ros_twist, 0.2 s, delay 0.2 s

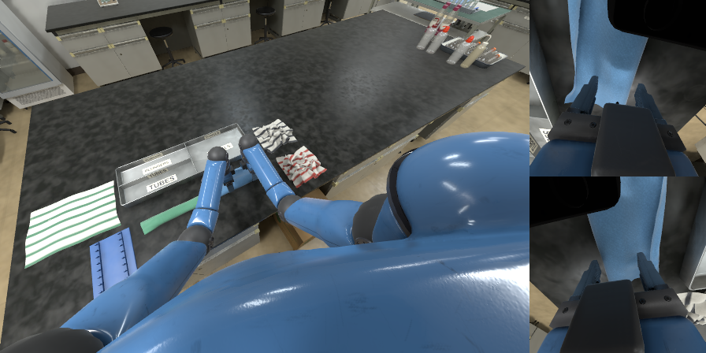R 572 -137 819, 0 0 -100, 99 15 0, 68. L 552 -8 820, 0 1 -100, -99 -14 0, 68. Base. Head -21 59. Camera 94 -25 1590, 48 -19 -86, -36 -93 0

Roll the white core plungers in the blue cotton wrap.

right_twist: {linear: {x: -0.001, y: 0.001, z: -0.041}, angular: {x: 0.00, y: 0.00, z: 0.00}}
right_gripper: {position: 0.068}
left_twist: {linear: {x: -0.003, y: 0.001, z: -0.042}, angular: {x: 0.00, y: 0.00, z: 0.00}}
left_gripper: {position: 0.068}
cmd_vel: {linear: {x: 0.000, y: 0.000}, angular: {z: 0.00}}
head: {pan: 0.00, tilt: 0.00}
